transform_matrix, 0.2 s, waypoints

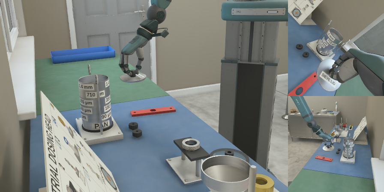R 499 -352 174, 0 0 -100, 76 -65 0, 13, tips 15 33 124, 20 62 125, 4 61 124. Base. Camera 1553 210 494, -85 -42 -33, -43 90 -4
matrix: 0.646 0.763 -0.001 0.499 0.763 -0.646 0.000 -0.352 0.000 0.000 -1.000 0.174; gripper: 0.013; thumb: 0.015 0.033 0.124; index: 0.020 0.062 0.125; middle: 0.004 0.061 0.124
base: 0.000 0.000 0.000

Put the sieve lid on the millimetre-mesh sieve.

matrix: 0.619 0.785 -0.001 0.584 0.785 -0.619 0.000 -0.367 0.000 -0.001 -1.000 0.234; gripper: 0.001; thumb: 0.018 0.055 0.115; index: 0.020 0.044 0.118; middle: 0.004 0.055 0.122
